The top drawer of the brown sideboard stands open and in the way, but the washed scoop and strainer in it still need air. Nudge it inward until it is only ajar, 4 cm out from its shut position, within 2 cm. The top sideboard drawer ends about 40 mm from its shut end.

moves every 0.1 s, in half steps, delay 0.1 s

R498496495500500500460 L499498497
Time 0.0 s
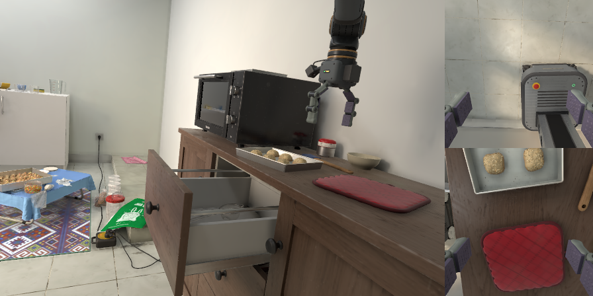C510 R567509418500600500590500545106e527428351 L326534345500600500590500544106e362493273

R488504501501500498460
R474518508502500496460
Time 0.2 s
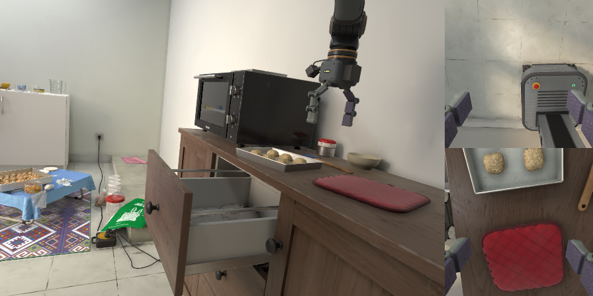C510 R567509418500600500590500545102e527428351 L326534345500600500590500544106e361493273

R458532518503500495460
R445538523503502493460
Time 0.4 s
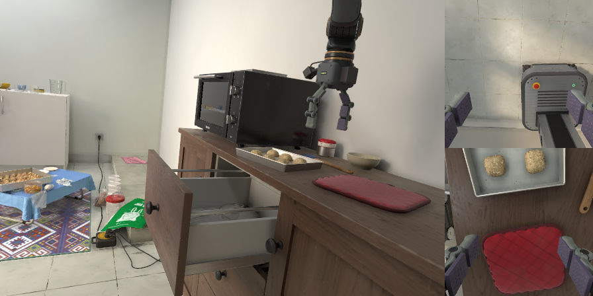C510 R564512419501600500590499545078e527430351 L326534345500600500590500544106e361493273

R434540528505502494460
R423538528506502492460
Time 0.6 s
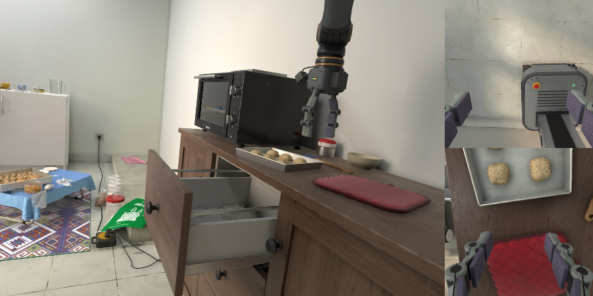C510 R559515422504600501590496544049e527432350 L326534345500600500590500544106e361493273

R413536525506502492460
R406530522504500491466
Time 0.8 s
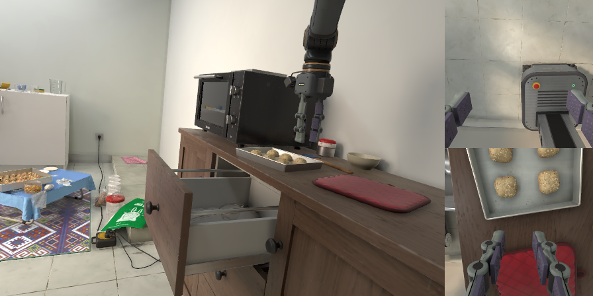C510 R553519424506600502590494543019e527434350 L326534345500600500590500544106e361493273

R399526517504500491500
R392520513506502492500
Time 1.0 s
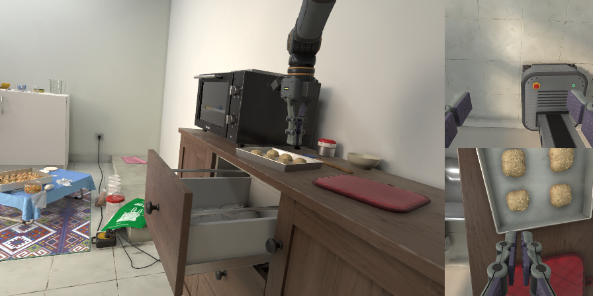C510 R545521426509600503590491543000e526436349 L326534345500600500590500544106e362493273

R385516505506502492500
R378516496505502494500
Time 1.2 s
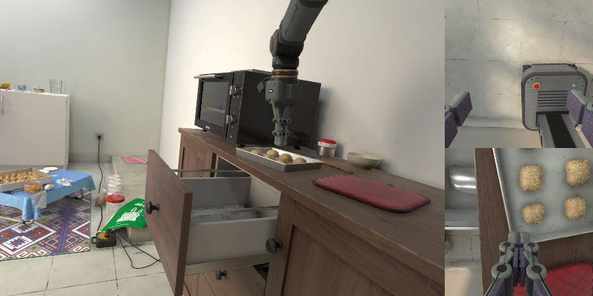C510 R536523427511599505590488543000e527436349 L326534345500600500590500544106e362493273

R374518485503500493500
R370520476503502493500
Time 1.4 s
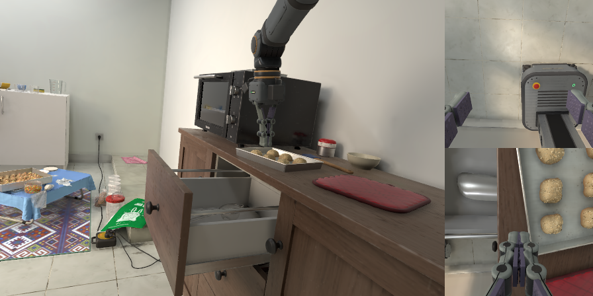C510 R526525426514599506589485542000e526438348 L326534345500600500590500544106e362493273

R369522469503502493500
R364526465505502494500
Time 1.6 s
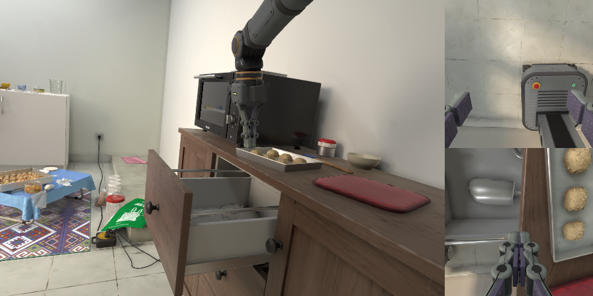C510 R516527424516599506589483542000e526443346 L326534345500600500590500544106e362493273

R363530462505500494500
R360532463506500492500
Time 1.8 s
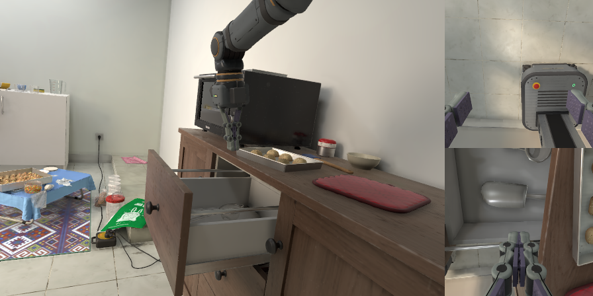C510 R505529421518598508589480541000e523450344 L326534345500600500590500544106e362493273

R360534465506502492500
R358534468504502491500
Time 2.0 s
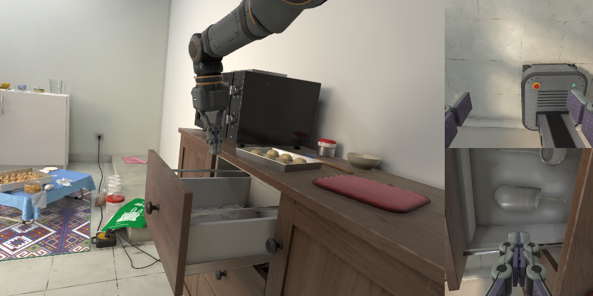C510 R494532419520597509588478541000e518461341 L326534345500600500590500544106e362493273

R359538471504502491500
R361542476504502491500
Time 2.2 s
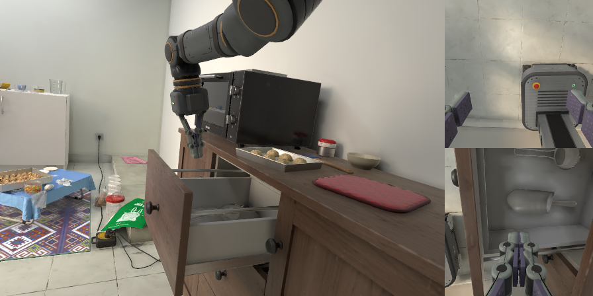C510 R483535416523597510588475540000e508473339 L326534345500600500590500544106e362493273

R371550483504502491500
R384558492504502491500
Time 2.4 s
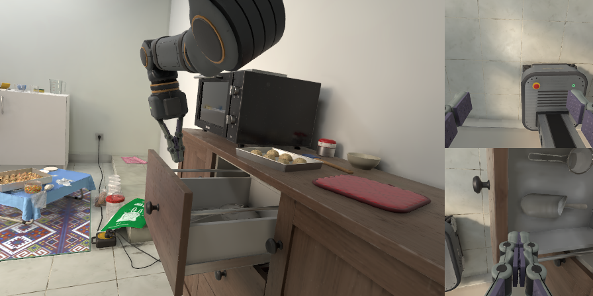C510 R473539415525596511588473539000e495482336 L326534345500600500590500544106e362493273

R411568500504502491500
R439576511504500491500
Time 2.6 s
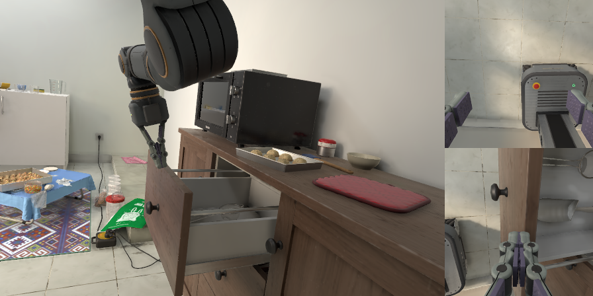C510 R464544415528595511587470538000e484487335 L326534345500600500590500544106e362493273

R467574518505500494500
R491566520504500495500
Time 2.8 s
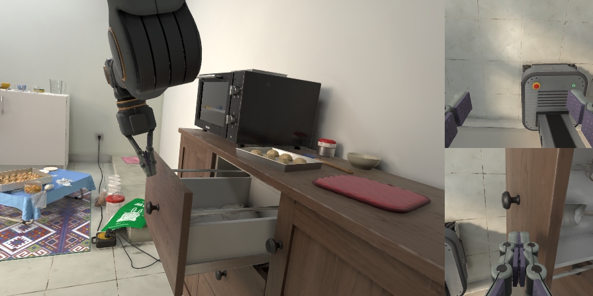C510 R461551416530595512587468538000e476489335 L326534345500600500590500544106e362493273

R502546514504500497500
R506526510
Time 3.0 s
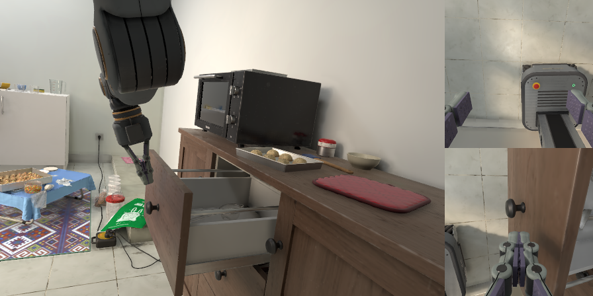C510 R460555418531594513586466537000e474489336 L326534345500600500590500544106e362493273

hold
hold
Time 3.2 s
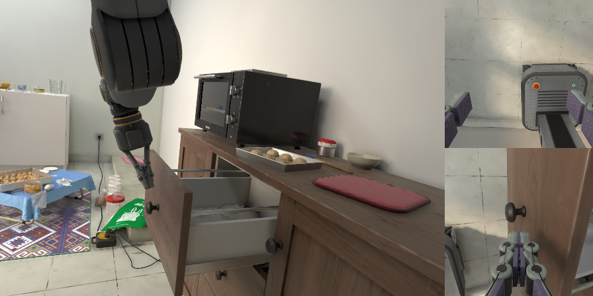C510 R461557418531594513586466537000e473489336 L326534345500600500590500544106e362493273

hold
hold
hold
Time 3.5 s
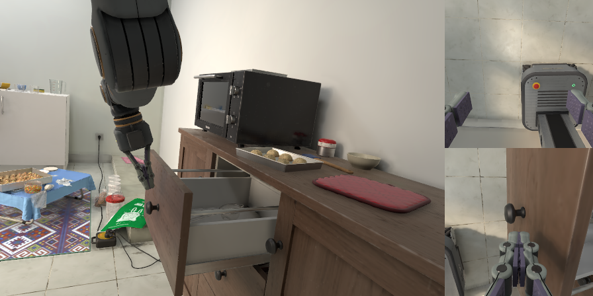C510 R461557419531594514586466537000e473489336 L326534345500600500590500544106e362493273

hold
R502496496
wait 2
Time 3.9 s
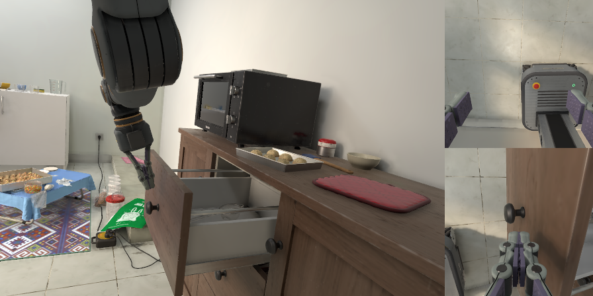C510 R461557418531594514586466537000e474489336 L326534345500600500590500544106e362493273

hold
R501496498
R510496502
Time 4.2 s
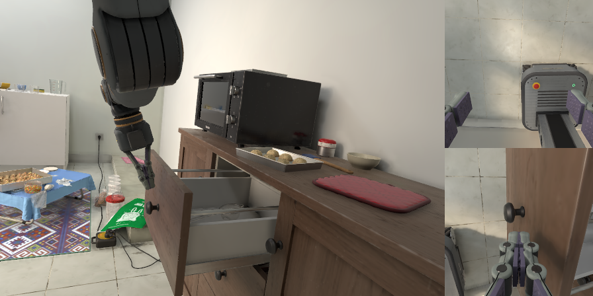C510 R461557418531594514586466537000e474489336 L326534345500600500590500544106e362493273

R523496508
R538498513
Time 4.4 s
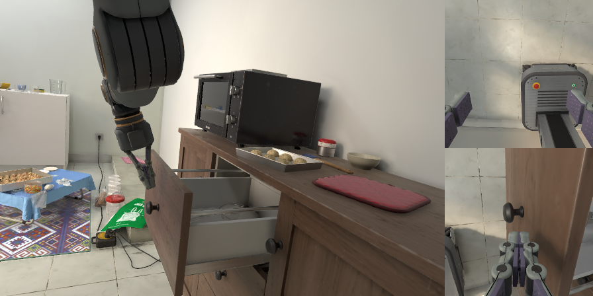C510 R462556419531594514586466537000e475489337 L326534345500600500590500544106e362493273

R549498519
R561498525
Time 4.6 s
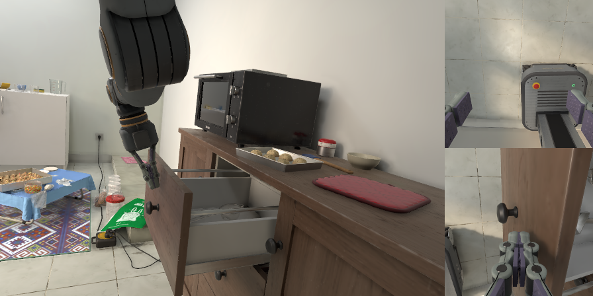C510 R466557420531594513586466537000e477488338 L326534345500600500590500544106e362493273

R572498530
R585498536
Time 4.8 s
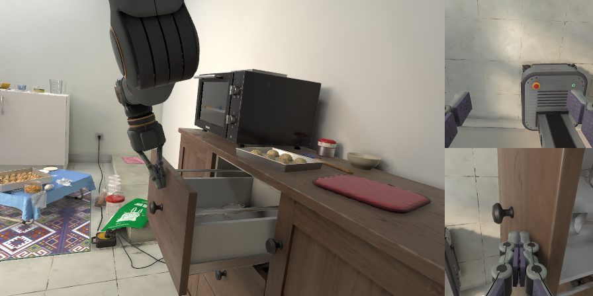C510 R471557422531594513587467537000e480487340 L326534345500600500590500544106e362493273

R591498536
R595496538
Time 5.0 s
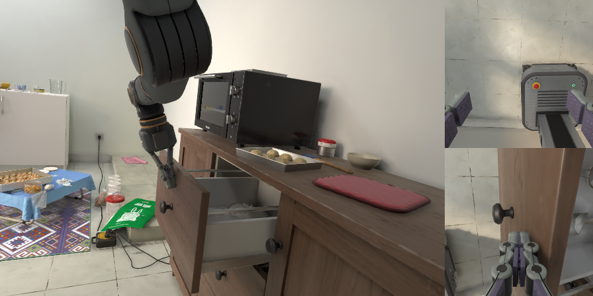C510 R477557425531594513587467537000e484485342 L326534345500600500590500544106e362493273

R595496538
R595496538
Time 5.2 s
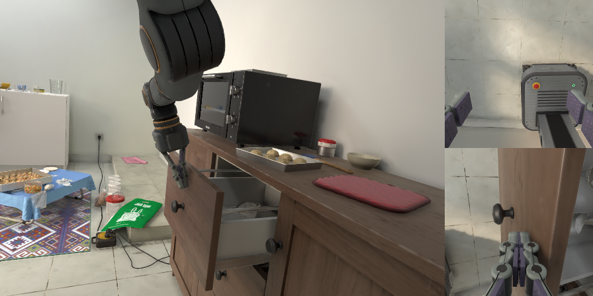C510 R485557429530594513587467537000e487482345 L326534345500600500590500544106e362493273

R595496538
R588496535
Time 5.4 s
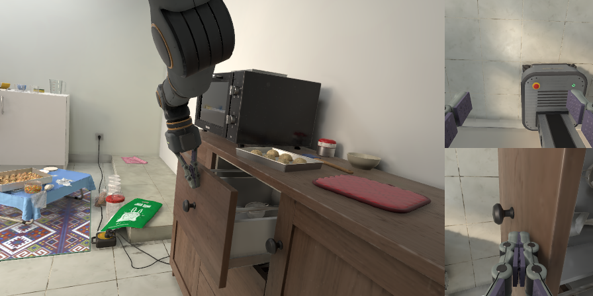C510 R492557432530594513587467537000e489480347 L326534345500600500590500544106e362493273

R580496531
R565496526
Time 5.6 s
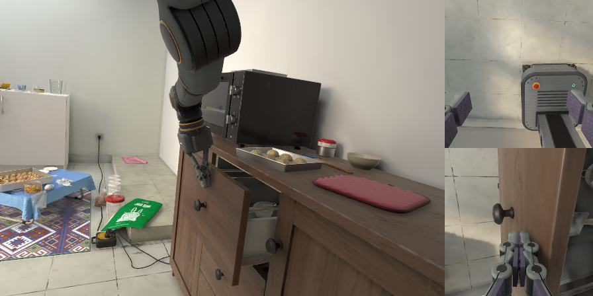C510 R499557435530594513587467537000e491478350 L326534345500600500590500544106e362493273

R552494520
R538496513
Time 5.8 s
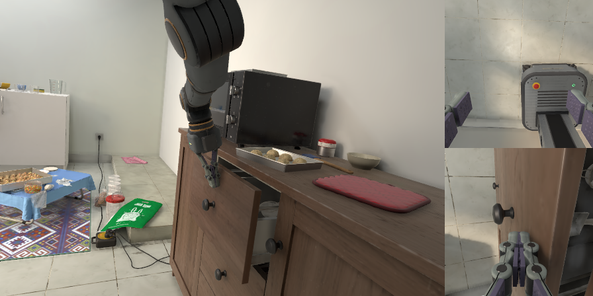C510 R504557437530594513587467537000e491476352 L326534345500600500590500544106e362493273

R525496507
R514496504
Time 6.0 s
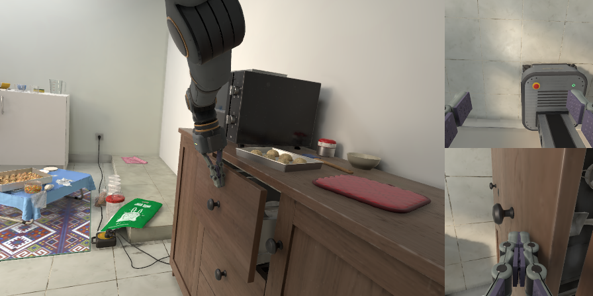C510 R506557438531594513586466537000e492475353 L326534345500600500590500544106e362493273

R506496501
hold
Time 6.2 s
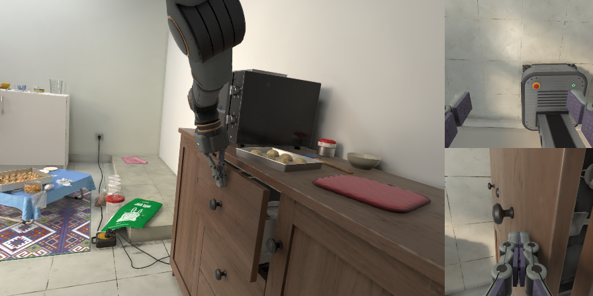C510 R507557438531594513586466537000e491475354 L326534345500600500590500544106e362493273

R501496498
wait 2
R470492484
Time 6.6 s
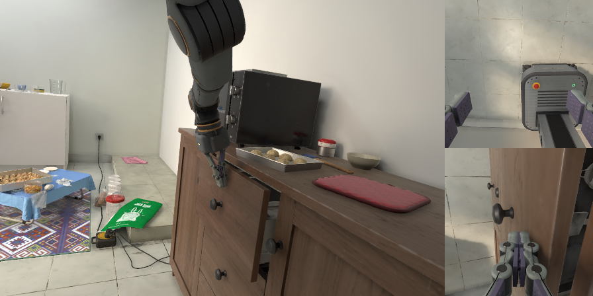C510 R507557438531594513586466537000e492475354 L326534345500600500590500544106e362493273

R438488471501500498540
R407478458500500500540
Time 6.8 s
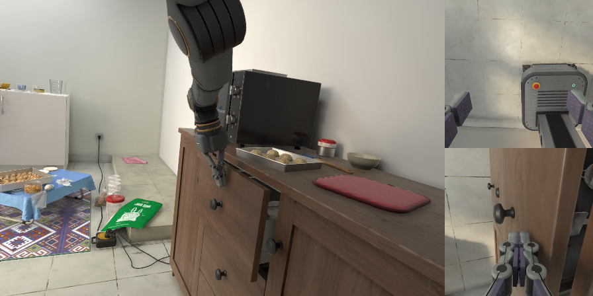C510 R504556437531594514586466537000e492476352 L327534345500600500590500544106e362493273

R394466452500500500540
R398456454500500500540
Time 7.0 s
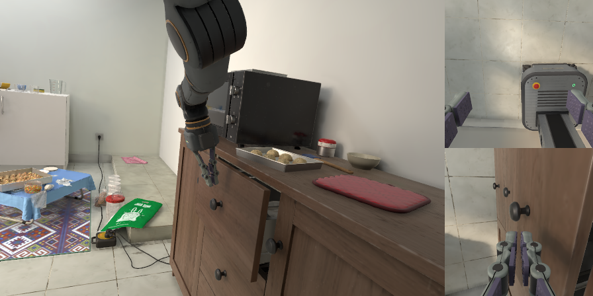C510 R496554433531594514586466537016e492479348 L326534345500600500590500544106e362493273

R411454458500500500540
R435458469500500500540
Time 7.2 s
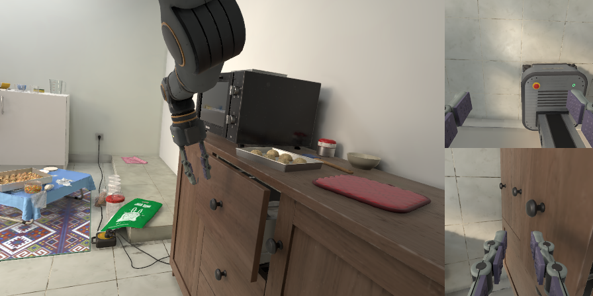C510 R488550430531594514586465537043e491481345 L326534345500600500590500544106e362493273

R457466480500500500540
R475478488498500499540
